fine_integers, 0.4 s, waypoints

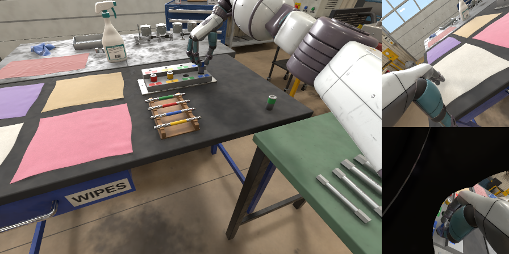R 954 -289 950, 0 0 -100, 1 100 0, 14, tips 22 39 153, 30 71 155, 5 76 155. L 598 579 891, 0 0 -100, -100 0 0, 119, tips 21 13 152, 30 -130 154, 6 -130 154. Base. Head -17 41. Camera 260 -25 1232, 72 -22 -66, -30 -96 0
95426,-28923,94971,-110,-31407,-63,1404,2157,3921,15345,2998,7136,15527,548,7594,15470,59788,57904,89133,-22212,22217,3,11900,2137,1348,15195,2989,-12956,15361,574,-13007,15449,0,0,0,-3005,7195

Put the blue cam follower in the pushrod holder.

95552,-28829,94421,-107,-31412,-60,5,2340,5424,14952,2930,6140,15196,595,7005,15247,59777,57912,89130,-22213,22216,2,11900,2137,1348,15195,2989,-12956,15361,574,-13006,15449,0,-1,0,-3000,7196
